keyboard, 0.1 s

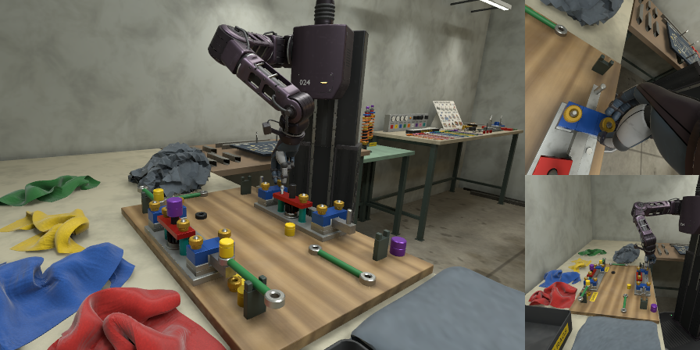R 55 230 843, 6 98 -20, -29 21 93, 25, tips 13 21 105, 20 58 105, 5 59 106, -8 33 56, -18 33 50. Base. Camera 319, 1 25 97, 100 -3 0

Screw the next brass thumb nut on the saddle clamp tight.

> x1
